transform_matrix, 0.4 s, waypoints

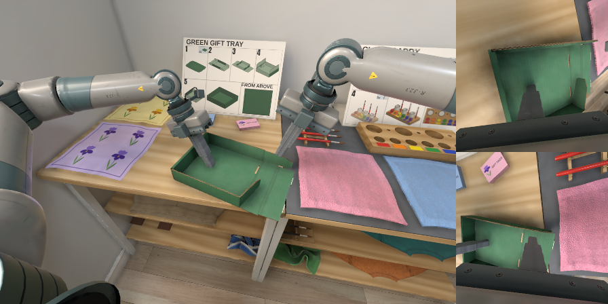R 570 27 82, 2 25 -97, -11 -96 -25, 0. L 517 230 16, -5 -43 -90, -10 -90 43, 0. Base. Head 20 42. Camera 131 29 451, 70 25 -67, 34 -94 0
right matrix: 0.994 -0.108 0.021 0.570 -0.110 -0.962 0.250 0.027 -0.007 -0.251 -0.968 0.082; gripper: 0.000
left matrix: 0.994 -0.103 -0.047 0.517 -0.113 -0.898 -0.426 0.230 0.001 0.428 -0.904 0.016; gripper: 0.000
base: 0.000 0.000 0.000
head: 0.349 0.734

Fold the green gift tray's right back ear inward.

right matrix: 0.995 -0.101 0.024 0.613 -0.104 -0.964 0.243 0.011 -0.002 -0.244 -0.970 0.052
left matrix: 0.994 -0.100 -0.048 0.517 -0.111 -0.902 -0.417 0.230 -0.001 0.420 -0.908 0.008
head: 0.349 0.732
